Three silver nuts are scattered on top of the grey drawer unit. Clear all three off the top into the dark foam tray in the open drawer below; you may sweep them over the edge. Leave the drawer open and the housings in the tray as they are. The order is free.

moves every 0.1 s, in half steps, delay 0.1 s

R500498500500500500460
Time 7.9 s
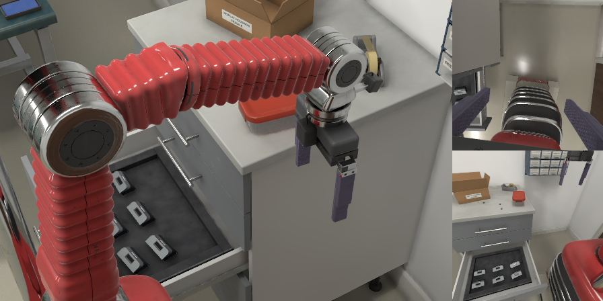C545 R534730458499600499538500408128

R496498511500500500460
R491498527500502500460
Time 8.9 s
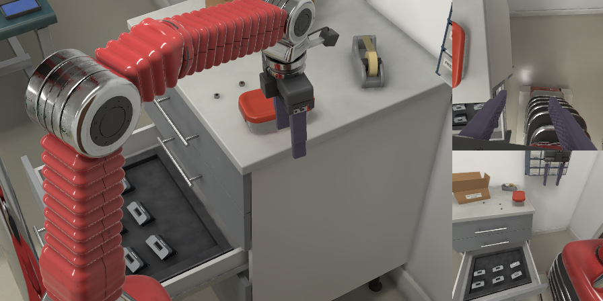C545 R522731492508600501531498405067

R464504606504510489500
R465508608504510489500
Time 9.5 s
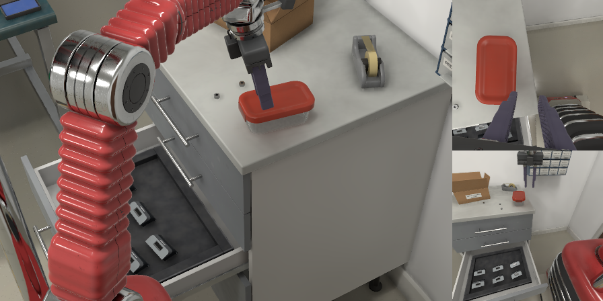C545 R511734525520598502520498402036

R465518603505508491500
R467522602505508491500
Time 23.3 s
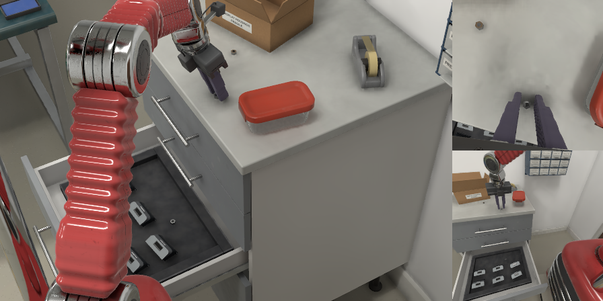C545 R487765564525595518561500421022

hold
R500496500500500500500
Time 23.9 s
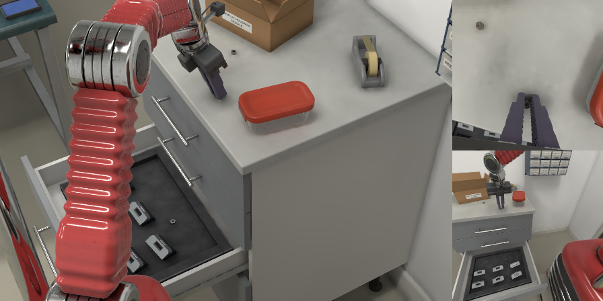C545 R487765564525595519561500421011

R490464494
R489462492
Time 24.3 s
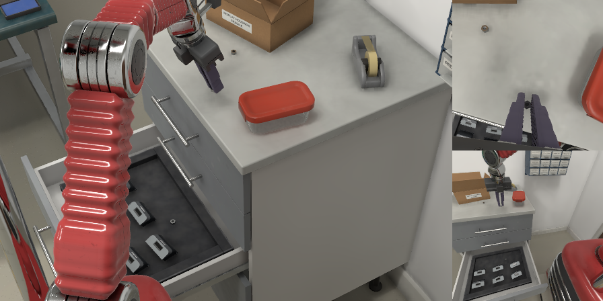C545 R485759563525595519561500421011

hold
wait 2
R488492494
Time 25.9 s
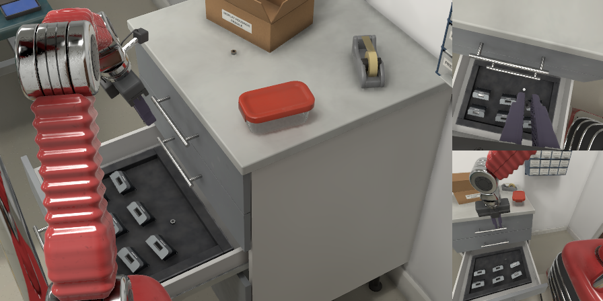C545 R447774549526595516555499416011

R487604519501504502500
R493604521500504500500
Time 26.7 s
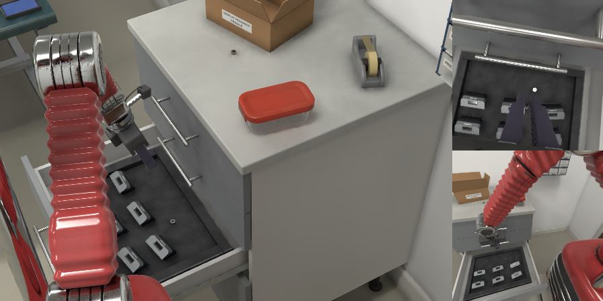C545 R443819558527595515550499413011

R502606519
R507606519502500499500
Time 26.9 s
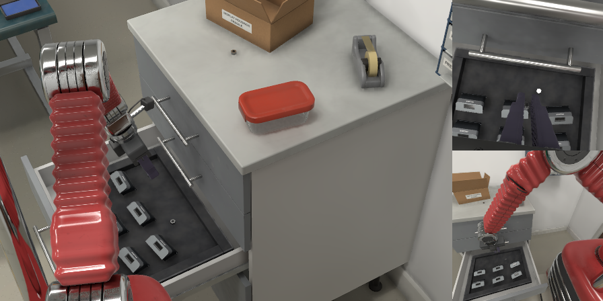C545 R443830560527595514549499413011

R509606518
R511604514
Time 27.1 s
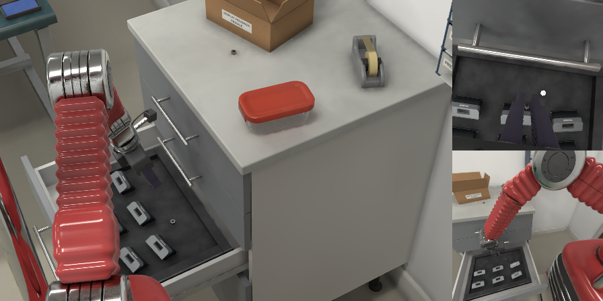C545 R444841562527595514549499413011

R513600514
R514586511
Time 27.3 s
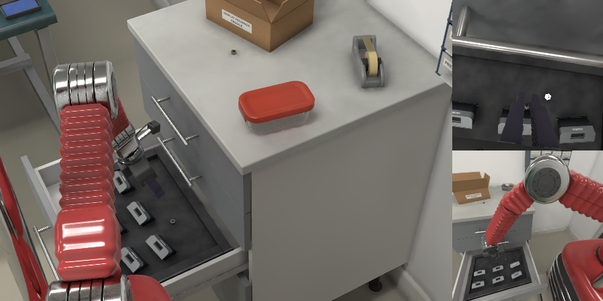C545 R445853564527595514549499413011

R511566508
R507540505
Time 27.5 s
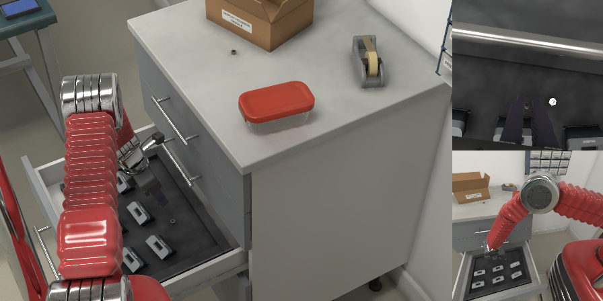C545 R446862565527595514549499413011

R504522503500500500525
R503508501
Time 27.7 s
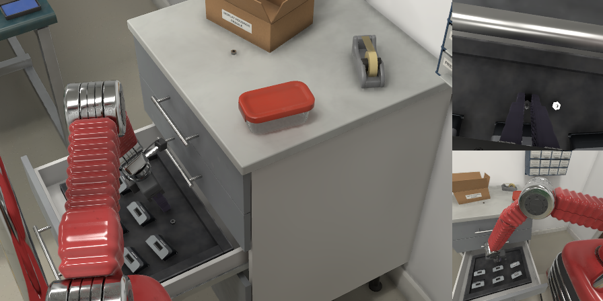C545 R447868565527595515549500413011

hold
hold
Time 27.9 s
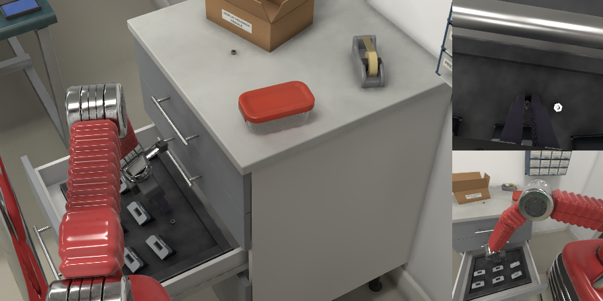C545 R447869566527595515549499413011

hold
hold
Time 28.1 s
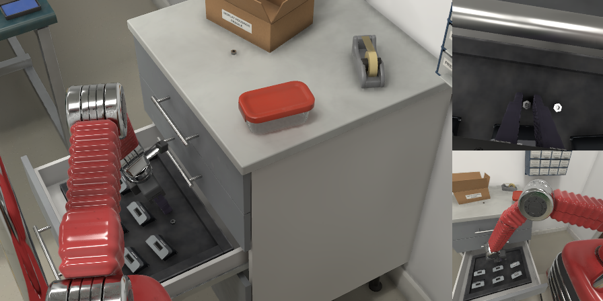C545 R447869566527595515549499413023

hold
hold
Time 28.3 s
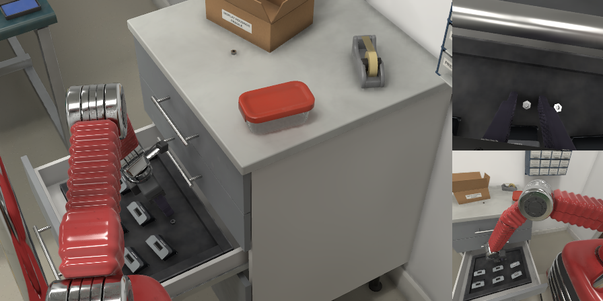C545 R447869566527595515549499413036

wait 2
R497480499
R492460497
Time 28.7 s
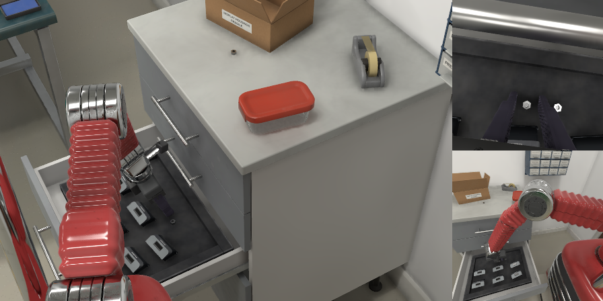C545 R447869566527595515549499413036

R486430494
R484408490
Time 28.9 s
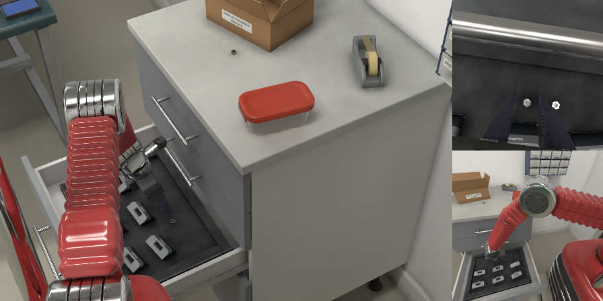C545 R446864565527595515549500413036

R482390491
R483386493500500500500
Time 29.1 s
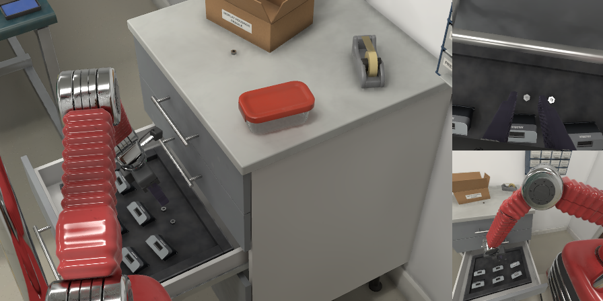C545 R445853564527595515549500413036

R485386492
R488386493
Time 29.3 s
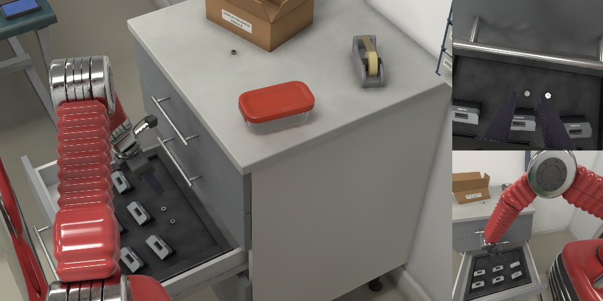C545 R443842563527595516549500413036

R488384494
R490384494
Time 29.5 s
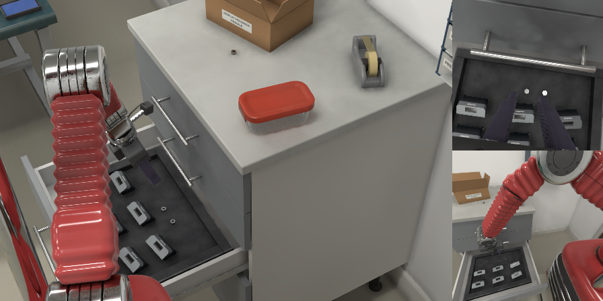C545 R442830563527595516549500413036

R490384494
R491384495
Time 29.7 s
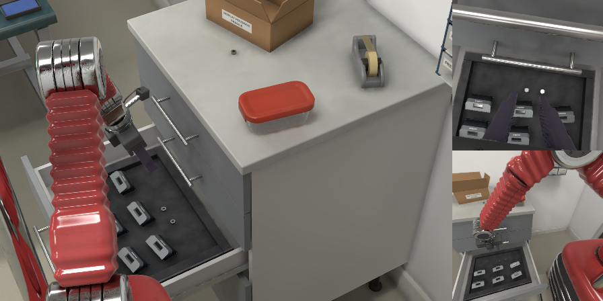C545 R441818562527595516549500413036

R491384495
R494384496
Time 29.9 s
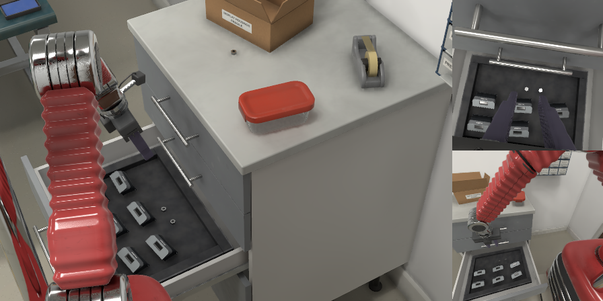C545 R440806561527595516549500413036

R497384499
R501384502
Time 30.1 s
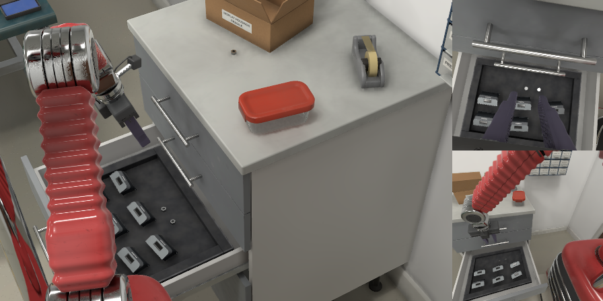C545 R439794561527595515549500413036

R511384508
R521388516
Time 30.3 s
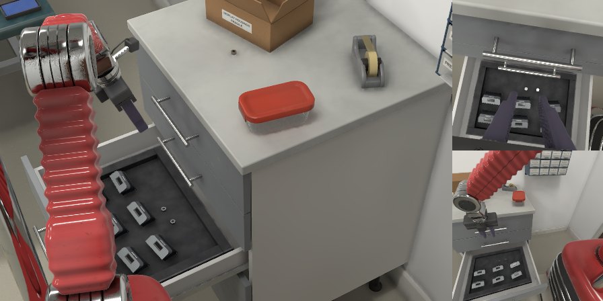C545 R439782561527595515549500413036

R538396528
R550408538
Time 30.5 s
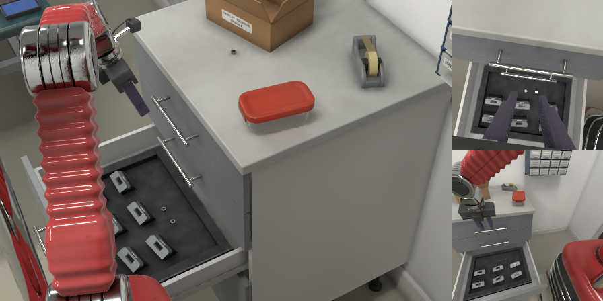C545 R442771564527595515549500413036

R568426549499498498500
R579444557501494497500
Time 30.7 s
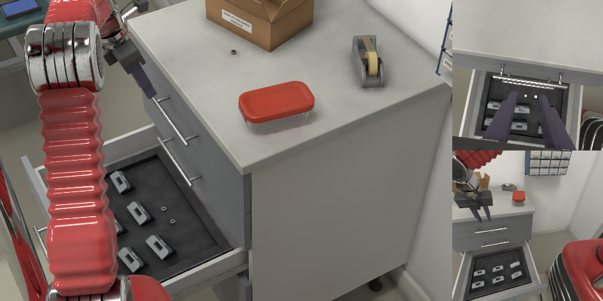C545 R447762568527595515549500413036

R589466564503490496500
R592480567503488496500
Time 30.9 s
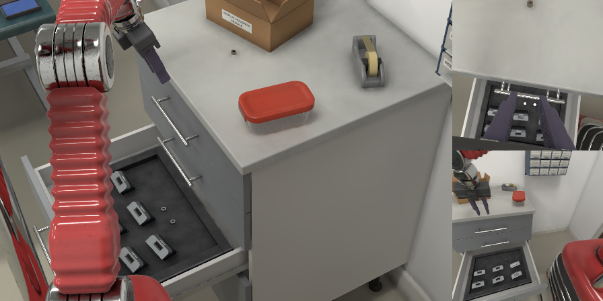C545 R456757574527595516552500414036

R595492568505488496500
R595498568505488496500
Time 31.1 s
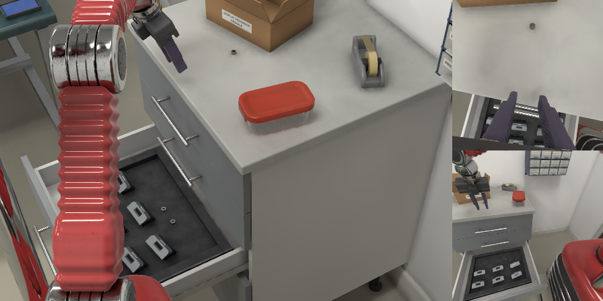C545 R465755582527595518555500417036

R596504569504486494500
R593508568504486494500
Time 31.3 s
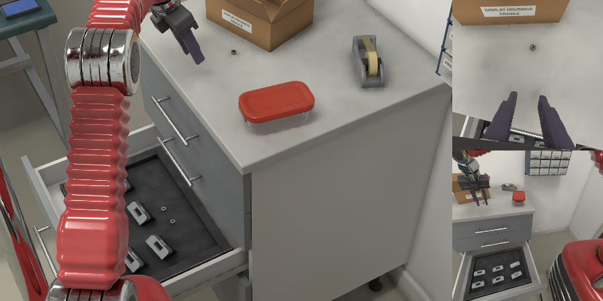C545 R475756589527594520559500419036

R589514564505488496500
R579520557505490496500
